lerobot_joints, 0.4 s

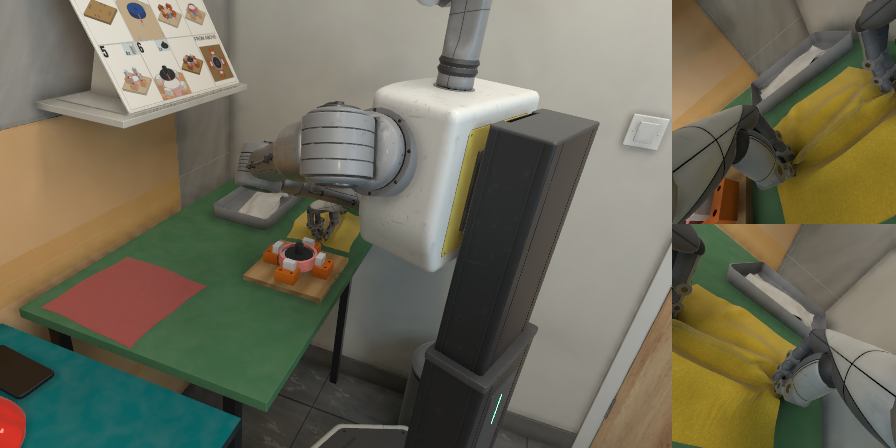R joints 8 56 -28 111 42 -50 17, 563 -371 17, 1 1 -100, 92 38 1, 0, tips 18 46 133, 26 57 135, 7 54 134, -11 47 60. L joints 71 -5 -101 86 39 -98 138, 487 -197 17, 3 1 -100, -92 -38 -3, 0, tips 16 -34 134, 25 -50 134, 6 -49 134, -11 -44 64. Torso joints 758. Base. Camera -330 735 696, 56 -69 -46, -74 -67 10
{"right_j1.pos": 8.2, "right_j2.pos": 55.9, "right_j3.pos": -28.3, "right_j4.pos": 111.1, "right_j5.pos": 41.7, "right_j6.pos": -50.4, "right_j7.pos": 17.3, "right_grip.pos": 0, "right_thumb_x.pos": 17.8, "right_thumb_y.pos": 45.5, "right_thumb_z.pos": 132.9, "right_index_x.pos": 25.6, "right_index_y.pos": 56.6, "right_index_z.pos": 135.3, "right_middle_x.pos": 7.1, "right_middle_y.pos": 53.9, "right_middle_z.pos": 134.5, "right_ring_x.pos": -10.8, "right_ring_y.pos": 47.0, "right_ring_z.pos": 60.2, "left_j1.pos": 71.1, "left_j2.pos": -5.4, "left_j3.pos": -100.7, "left_j4.pos": 86.1, "left_j5.pos": 39.4, "left_j6.pos": -98.3, "left_j7.pos": 137.8, "left_grip.pos": 0, "left_thumb_x.pos": 15.9, "left_thumb_y.pos": -34.3, "left_thumb_z.pos": 134.4, "left_index_x.pos": 24.6, "left_index_y.pos": -49.9, "left_index_z.pos": 134.3, "left_middle_x.pos": 6.1, "left_middle_y.pos": -49.4, "left_middle_z.pos": 134.5, "left_ring_x.pos": -10.7, "left_ring_y.pos": -43.5, "left_ring_z.pos": 64.0, "t1.pos": 757.6, "forward.pos": 0.0, "left.pos": 0.0, "turn_left.pos": 0.0}

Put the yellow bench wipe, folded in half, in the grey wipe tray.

{"right_j1.pos": 8.4, "right_j2.pos": 56.1, "right_j3.pos": -28.2, "right_j4.pos": 111.1, "right_j5.pos": 42.0, "right_j6.pos": -50.4, "right_j7.pos": 17.2, "right_grip.pos": 0, "right_thumb_x.pos": 20.8, "right_thumb_y.pos": 71.5, "right_thumb_z.pos": 120.9, "right_index_x.pos": 21.6, "right_index_y.pos": 42.6, "right_index_z.pos": 129.3, "right_middle_x.pos": 5.1, "right_middle_y.pos": 40.9, "right_middle_z.pos": 127.5, "right_ring_x.pos": -10.7, "right_ring_y.pos": 46.3, "right_ring_z.pos": 60.5, "left_j1.pos": 71.1, "left_j2.pos": -5.3, "left_j3.pos": -100.7, "left_j4.pos": 86.1, "left_j5.pos": 39.4, "left_j6.pos": -98.3, "left_j7.pos": 137.8, "left_grip.pos": 0, "left_thumb_x.pos": 17.9, "left_thumb_y.pos": -56.5, "left_thumb_z.pos": 127.3, "left_index_x.pos": 22.2, "left_index_y.pos": -41.4, "left_index_z.pos": 130.4, "left_middle_x.pos": 5.4, "left_middle_y.pos": -41.4, "left_middle_z.pos": 130.0, "left_ring_x.pos": -10.7, "left_ring_y.pos": -44.5, "left_ring_z.pos": 61.0, "t1.pos": 757.4, "forward.pos": 0.0, "left.pos": 0.0, "turn_left.pos": 0.0}
